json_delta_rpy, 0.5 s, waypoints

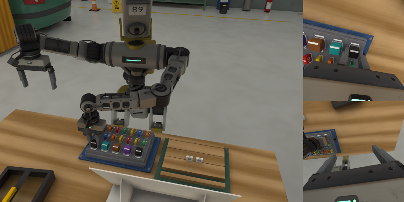R 399 -329 314, 0 0 -100, 0 -100 0, 110. L 432 -122 59, 0 0 -100, -11 -99 0, 27. Base. Camera 1177 208 790, -83 -9 -55, -12 99 1

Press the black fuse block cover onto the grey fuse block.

{"right": {"position": {"x": 1.1, "y": -0.5, "z": 0.2}, "rotation": {"roll": 0.0, "pitch": 0.1, "yaw": 0.0}}, "left": {"position": {"x": 0.7, "y": 0.5, "z": 0.6}, "rotation": {"roll": -0.1, "pitch": 0.0, "yaw": 0.1}, "grip": 0.37}}
